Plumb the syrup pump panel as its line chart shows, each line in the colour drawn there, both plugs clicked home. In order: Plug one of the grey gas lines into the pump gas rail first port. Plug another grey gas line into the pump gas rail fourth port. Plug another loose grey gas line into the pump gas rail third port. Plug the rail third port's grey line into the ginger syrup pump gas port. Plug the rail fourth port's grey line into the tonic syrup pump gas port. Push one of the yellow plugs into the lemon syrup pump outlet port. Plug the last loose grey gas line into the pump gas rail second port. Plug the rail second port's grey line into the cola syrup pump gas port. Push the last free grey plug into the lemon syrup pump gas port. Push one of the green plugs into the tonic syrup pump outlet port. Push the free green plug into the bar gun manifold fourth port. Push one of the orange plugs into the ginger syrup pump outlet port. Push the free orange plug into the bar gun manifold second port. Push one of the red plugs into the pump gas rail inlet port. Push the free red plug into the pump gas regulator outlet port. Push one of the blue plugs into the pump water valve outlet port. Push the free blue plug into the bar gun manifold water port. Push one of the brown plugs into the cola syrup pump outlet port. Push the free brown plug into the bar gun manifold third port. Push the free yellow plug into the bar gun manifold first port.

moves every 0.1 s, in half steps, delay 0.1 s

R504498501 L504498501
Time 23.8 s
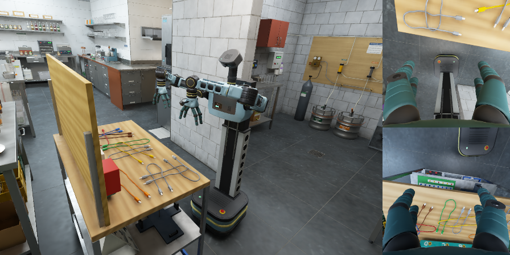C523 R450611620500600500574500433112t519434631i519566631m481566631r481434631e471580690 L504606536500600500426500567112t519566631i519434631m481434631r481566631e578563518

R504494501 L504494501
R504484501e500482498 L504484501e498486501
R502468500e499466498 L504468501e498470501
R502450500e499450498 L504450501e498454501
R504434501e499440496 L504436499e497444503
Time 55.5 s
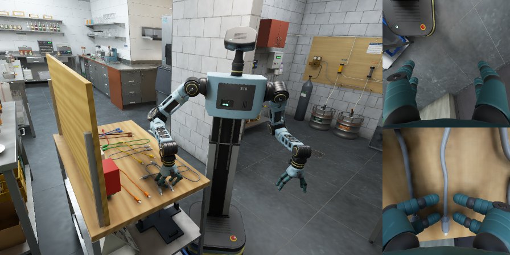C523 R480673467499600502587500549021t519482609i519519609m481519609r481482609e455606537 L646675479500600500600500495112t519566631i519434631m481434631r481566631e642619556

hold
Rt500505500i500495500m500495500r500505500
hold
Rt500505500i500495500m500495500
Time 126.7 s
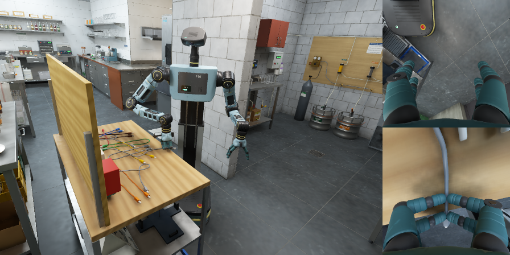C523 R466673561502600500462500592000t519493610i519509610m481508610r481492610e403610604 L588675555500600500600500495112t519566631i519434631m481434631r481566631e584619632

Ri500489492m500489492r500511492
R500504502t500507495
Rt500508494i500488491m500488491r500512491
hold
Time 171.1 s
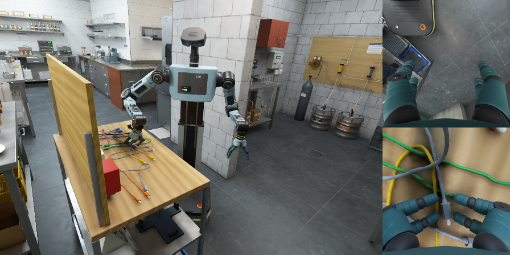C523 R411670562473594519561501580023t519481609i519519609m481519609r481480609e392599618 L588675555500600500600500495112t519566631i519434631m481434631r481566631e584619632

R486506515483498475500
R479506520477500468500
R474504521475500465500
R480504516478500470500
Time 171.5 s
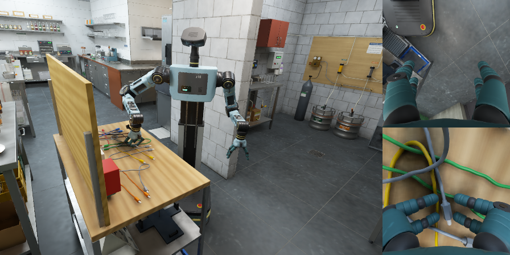C523 R409671564483598512560500580023t519481609i519519609m481519609r481481608e388592623 L588675555500600500600500495112t519566631i519434631m481434631r481566631e584619631

R483504510483500477500
R490504506489500485500
hold
Rt500498502
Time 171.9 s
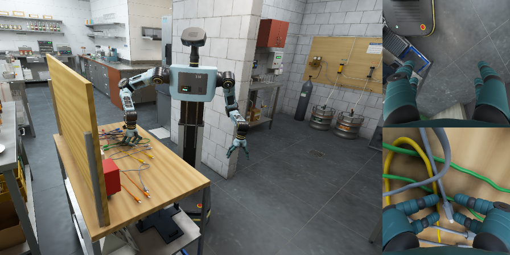C523 R407671565497600502560500580021t518482608i519519609m481519609r481481609e385583629 L588675555500600500600500495112t519566631i519434631m481434631r481566631e584619632

hold
Rt500497503
R497504505500500500500
Rt500498503i500499500m500499501r500501500
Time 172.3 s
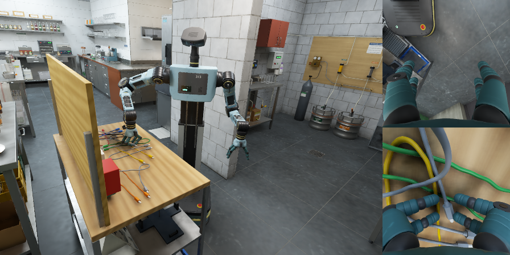C523 R407671565499600501560500580021t518482608i519519609m481519609r481481609e385582629 L588675555500600500600500495112t519566631i519434631m481434631r481566631e584619632

R497502505504492507500t500503502i500495500m500495501r500505500
R497500505514480518500t500504501m500495500
R496500507520470529500t500504501i500495500m500495500r500505500
R496500507522464536500t500499500i500495500m500495500r500505500
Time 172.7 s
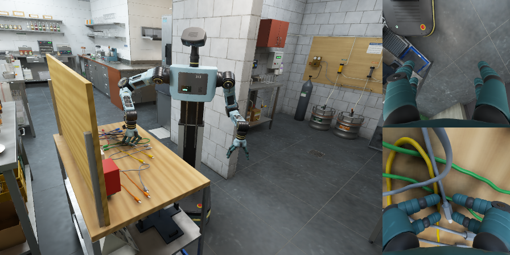C523 R407671566495600503556501583016t518484609i519516609m481516610r481484609e384582628 L588675555500600500600500495112t519566631i519434631m481434631r481566631e584619632

R497498505517470531500t500499500i500495500m500495500r500505500
R499500504i500495500m500499500r500501500
R501504504504492509500i500495500r500500499
Ri500495500r500500499
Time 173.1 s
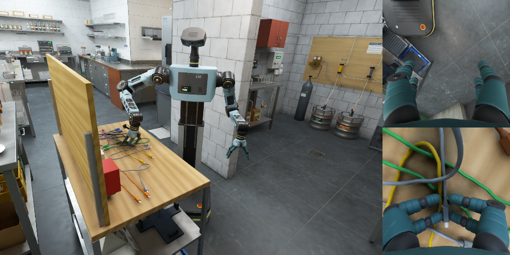C523 R406670566476597510541500591010t518484609i519511609m481512610r481486610e384586622 L588675555500600500600500495112t519566631i519434631m481434631r481566631e584619632

Ri500495500
Ri500495500r500500501
Ri500495500r500499501
Ri500499499m500499499r500500501
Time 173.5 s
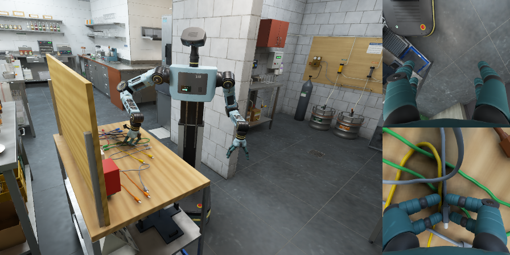C523 R406671566475596510540501591005t518484609i519505609m481512609r481485608e385587621 L588675555500600500600500495112t519566631i519434631m481434631r481566631e584619632

Rt500503498i500497497m500495497r500504498
hold
hold
Rr500504499
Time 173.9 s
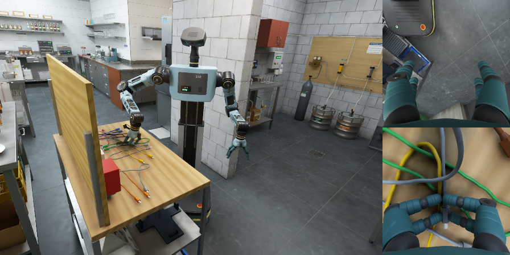C523 R406671566475596510540501591000t518486608i519502607m481511608r481485608e385587621 L588675555500600500600500495112t519566631i519434631m481434631r481566631e584619632

Rt500501500
hold
R501498502
R501494502t500501500
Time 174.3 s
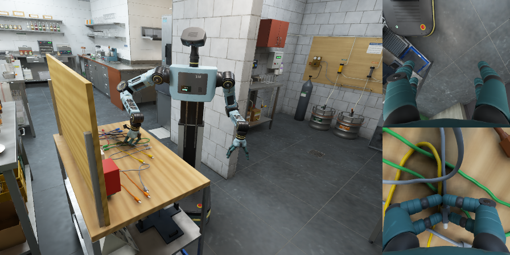C523 R406671566475596510540501591000t518487607i519501607m481511608r481486608e385587621 L588675555500600500600500495112t519566631i519434631m481434631r481566631e584619632

R501488502
R501484504502498500500m500496499r500504499
R503484513500490500500i500498500
R508486525500480500500i500498499m500496498r500504498
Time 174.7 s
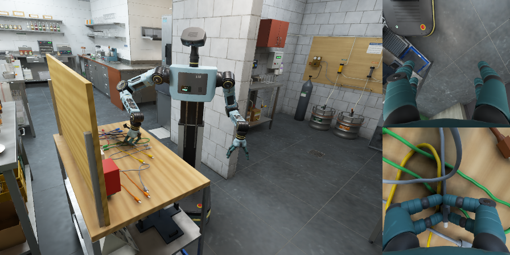C523 R406669567475596511540500592000t518487608i519501607m481510608r481487608e384586621 L588675555500600500600500495112t519566631i519434631m481434631r481566631e584619632

R511490540500462500500t500502499
R513492546500454500500m500496497r500505497e476426488
R510496535502464500500t500500501i500501500m500498499r500502499
R507498520t500499500
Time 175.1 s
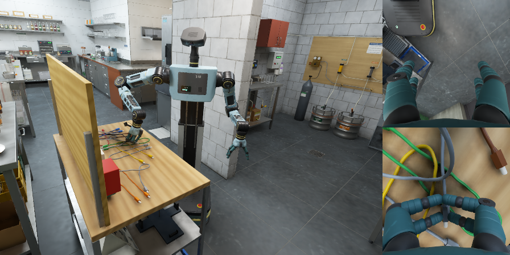C523 R407668572473596506524501597000t518488608i519501607m481510609r481487609e381576620 L588675555500600500600500495112t519566631i519434631m481434631r481566631e584619632

hold
Rt500504497i500494496m500493495r500508495
Ri500493495m500492494
Ri500494496r500508495
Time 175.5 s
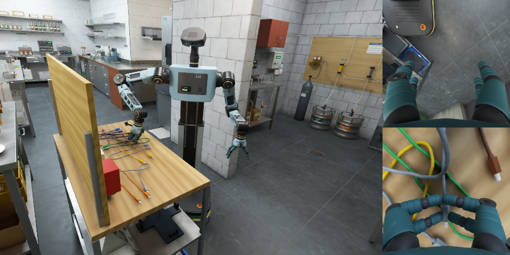C523 R408667574473596504516500599000t518487607i519501607m481510609r481487609e380573620 L588675555500600500600500495112t519566631i519434631m481434631r481566631e584619632

Rt500500501i500500501m500497498r500503498
Rt500499501i500502501m500498499r500502499
hold
R502500500
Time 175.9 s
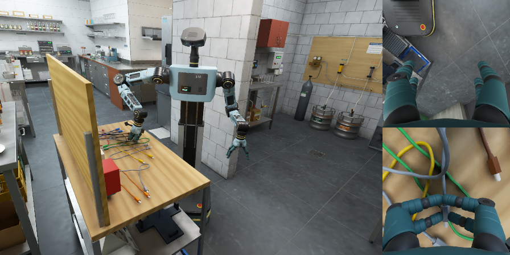C523 R408667574473596504516500599000t518487608i519501608m481510609r481487609e380573620 L588675555500600500600500495112t519566631i519434631m481434631r481566631e584619632

R504500499t500505497i500493495m500491494r500509495 B499499500
R507500496t500508495i500489491m500488490r500513491 B497498500
R508498492i500490492 B496496500
R511498490t500502498i500496497m500492494r500508495 B495495500
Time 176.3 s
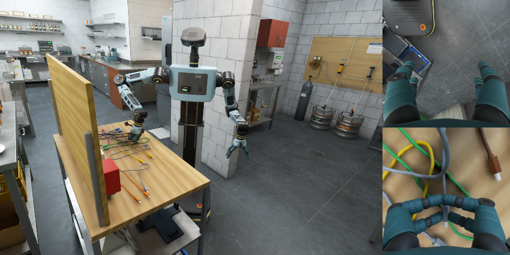C523 R408667574473596505516500599000t518489607i519500607m481510609r481487609e380575621 L587675556500600500600500495112t519566631i519434631m481434631r481566631e584619632

R512498486t500498500i500501500m500497498r500503498 B494495500
R514500485t500498501i500502501r500503499 B493494500
R517500481i500502501 B492493500
R519500480 B491492500
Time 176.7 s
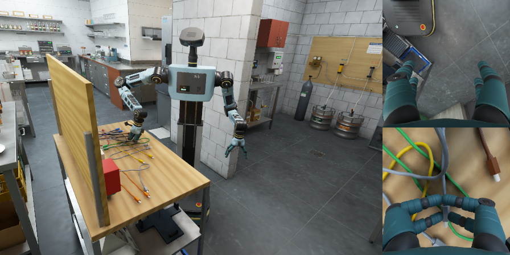C523 R407667574473596505516500599000t518487608i519500607m481510609r481487609e380580625 L585675558500600500600500495112t519566631i519434631m481434631r481566631e582619635

R520500476t500504497i500494495m500491494r500509494 B491491500
R521500474t500510492i500487487m500483486r500517486 B490491500
R524500471t500510492i500487487m500483485r500518485 B489490500
R526498469t500506495i500491492m500485487r500515487 B488490500
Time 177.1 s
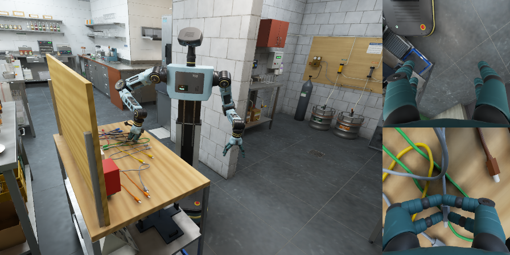C523 R407667575472596505516500599000t518488607i519500606m481510609r481487609e379587629 L582675562500600500600500495112t519566631i519434631m481434631r481566631e578619639

R528498470t500502498i500496497m500489492r500511492 B488489500
R526498469t500499500i500501500m500494495r500507495 B488489500
R526500467t500496501i500505502m500498498r500503498 B487488500
R526500467t500497501 B487488500
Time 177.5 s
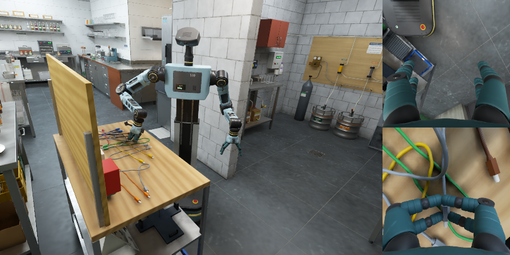C523 R407667575472596505516500599000t518488606i519499605m481510609r481487609e379595631 L578675567500600500600500495112t519566631i519434631m481434631r481566631e574619644

R529500466t500499500i500501500m500495497r500505497 B487489500
R528498468t500507496i500491493m500487490r500513490 B488489500
R529498466t500513490i500484484m500480481r500520481 B488489500
R526498467t500512491i500484484m500479479r500521479 B488489500
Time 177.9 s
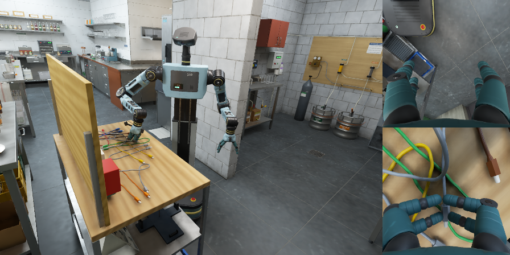C523 R407668574473596505516500599000t518487606i519501605m481510609r481487609e378601633 L573675573500600500600500495112t519566631i519434631m481434631r481566631e569619650

R526500467t500508493i500489489m500481482r500519482 B488489500
R525498471t500505496i500494494m500484487r500516487 B488489500
R523498473t500501498i500498497m500488491r500512491 B489490500
R523498475t500498501i500502501m500493495r500507495 B490491500
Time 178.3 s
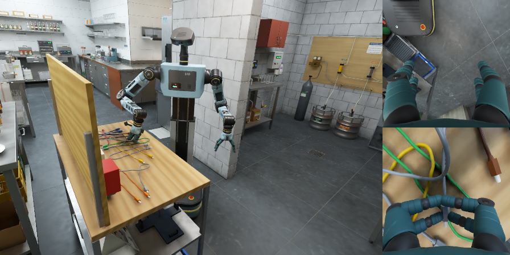C523 R407668574472596505516500599000t518489606i519499604m481510609r481487609e378606633 L569675578500600500600500495112t519566631i519434631m481434631r481566631e565619655

R523500475t500495502i500506503m500497498r500502498 B490491500
R520500476i500506503 B491492500
R517498479t500499501i500501501m500496497r500505497 B492493500
R514498483t500508495i500491493m500487489r500514490 B493494500
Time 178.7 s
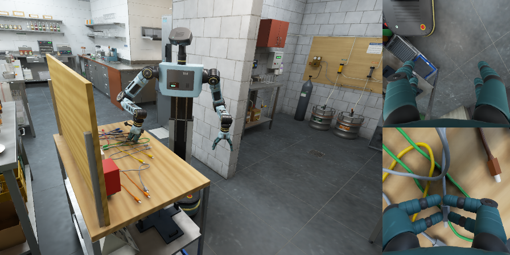C523 R407668574473596505516500599003t518484607i519503606m481510609r481487609e378609634 L565675583500600500600500495112t519566631i519434631m481434631r481566631e562619659

R514498485t500514490i500483484m500480481r500520482 B494495500
R511500488t500513490i500483484m500479478r500522479 B496496500
R511500490t500508493i500489490m500481481r500520482 B497497500
Rt500505496i500493495m500484486r500516487 B498498500
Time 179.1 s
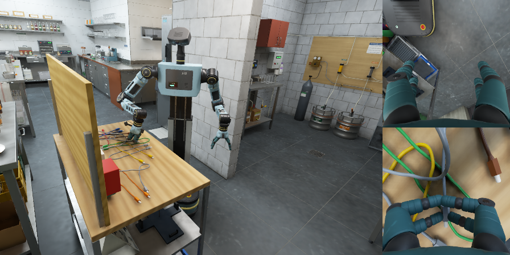C523 R407667574472596505516500599000t519489605i519499603m481510609r481487609e378610634 L563675586500600500600500495112t519566631i519434631m481434631r481566631e559619662

R503498497t500502498i500497498m500488490r500513491
Rt500498500i500502501m500492494r500508495
R502498500t500495502i500506504m500497498r500503498
Ri500506503
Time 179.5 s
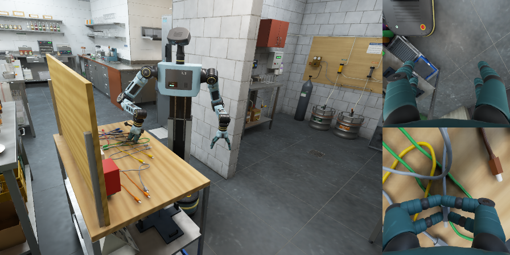C523 R407667573473596504516500599000t519487606i519499604m481510609r481487609e378611633 L563675586500600500600500495112t519566631i519434631m481434631r481566631e559619662

Rt500497502
R500500502t500506496i500493494m500488491r500512491
Rt500513490i500484485m500481482r500519483
Rt500514488i500482482m500479477r500522478
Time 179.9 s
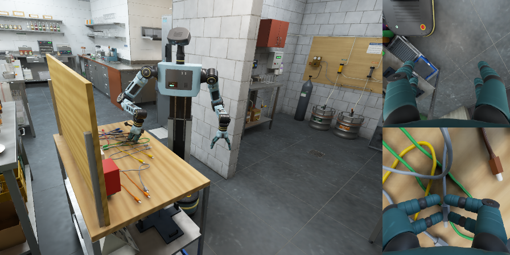C523 R407667573473596504516500599002t519485607i519503606m481510609r481487609e379611633 L563675586500600500600500495112t519566631i519434631m481434631r481566631e559619662

Rt500509492i500489490m500480480r500521481
Rt500506495i500493494m500483485r500517485
Rt500502498i500497498m500487490r500513490
Rt500499500i500502501m500491494r500509494
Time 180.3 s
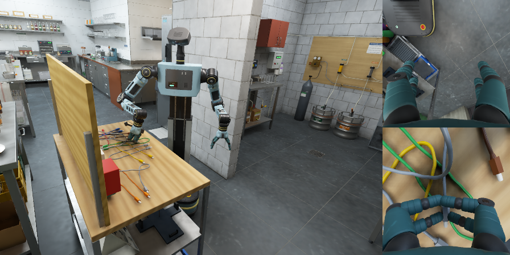C523 R407667573473596504516500599000t519488606i519498603m481510609r481487609e379611633 L563675586500600500600500495112t519566631i519434631m481434631r481566631e559619662

Rt500496502i500506504m500496497r500504497
Rt500495502i500507504m500498498r500503498
Rt500498501i500503502m500496497r500505497
R501500515500488498500t500506495i500492493m500487489r500513490
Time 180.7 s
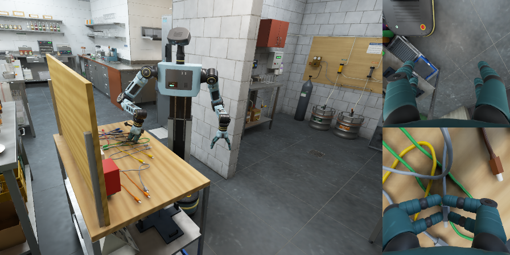C523 R407667573473596504516500599002t519485607i519503606m481510609r481487609e379611633 L563675586500600500600500495112t519566631i519434631m481434631r481566631e559619662

R502500533499472496500t500513490i500484484m500480481r500520482
R501500556500452492500t500513490i500483484m500478478r500522479
R501498572500436490500t500509493i500490492m500481481r500520482
R495500579501426488500t500505496i500494496m500484486r500516487
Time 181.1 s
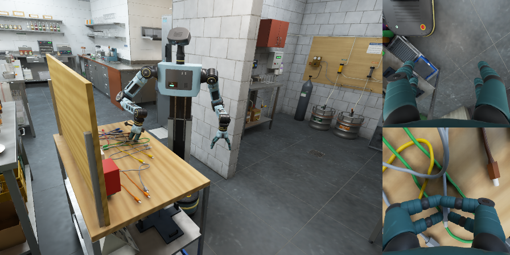C523 R407668576473596502507500600000t519488606i519498602m481510609r481487609e375608637 L563675586500600500600500495112t519566631i519434631m481434631r481566631e559619662

R491504578503422488500t500502498i500498499m500488490r500513491
R490508566504430491500t500498500i500503501m500492494r500508494
R490510551504444493500t500495502i500507504m500497498r500503498
R492512533503462495500i500507504r500502498
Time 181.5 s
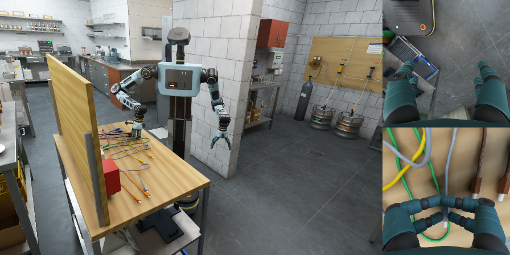C523 R407668588480598493466500594000t519488606i519499603m481510609r481487609e364595645 L563675586500600500600500495112t519566631i519434631m481434631r481566631e559619662

R495516521503476497500t500499501i500502503m500496497r500504497
R497514512t500508496i500491494m500487490r500513490
Rt500514490i500483484m500481481r500520482
Rt500513489i500483483m500480479r500522479
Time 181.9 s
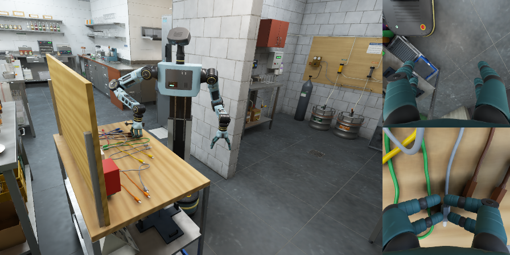C523 R406670593485598490446500584000t519486607i519502605m481509608r481487609e360589646 L563675586500600500600500495112t519566631i519434631m481434631r481566631e559619662

R500504502500500500500t500508493i500489490m500482483r500520482
Rt500505496i500494494m500485488r500516487
Rt500502498i500498498m500489492r500513491
Rt500498501i500502501m500493496r500508495
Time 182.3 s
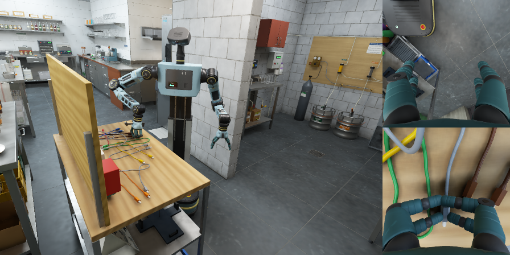C523 R406671593486599491445500583000t519489606i519499603m481509608r481487609e360589646 L563675586500600500600500495112t519566631i519434631m481434631r481566631e559619662

Rt500495502i500506503m500498499r500503498
R500500502500500500500i500506504r500503499
hold
Rt500500501i500501502r500503499
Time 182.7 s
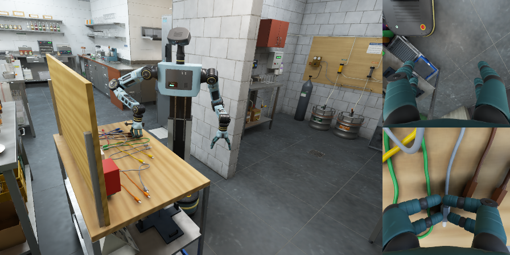C523 R406671594486599491445500583003t519484607i519503606m481509608r481487609e360588646 L563675586500600500600500495112t519566631i519434631m481434631r481566631e559619662

hold
Rt500502501i500498500
Rt500502500i500498500
Rt500502500i500498500
